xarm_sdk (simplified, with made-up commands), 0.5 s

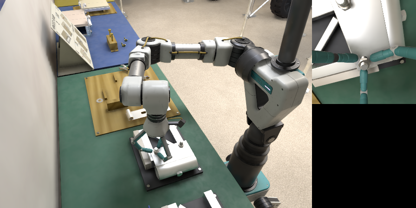R 518 46 46, 0 0 -100, 69 72 0, 25, tips 0 -19 167, 16 9 168, -17 9 168. Base. Camera 658 509 730, -21 -72 -66, -96 28 0
arm.set_servo_cartesian([518.5, 45.6, 46.1, -179.8, 0.1, 136.1])
arm.set_gripper_position(121)
arm.move_thumb(0.0, -18.6, 167.1)
arm.move_index(16.5, 9.4, 167.6)
arm.move_middle(-16.6, 9.3, 167.6)
base.move(0.0, 0.0, 0.0)

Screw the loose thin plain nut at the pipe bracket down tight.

arm.set_servo_cartesian([518.4, 45.7, 46.9, -179.9, 0.1, 107.4])
arm.set_gripper_position(65)
arm.move_thumb(0.0, -10.9, 168.1)
arm.move_index(10.6, 5.9, 167.6)
arm.move_middle(-14.0, 8.1, 166.8)
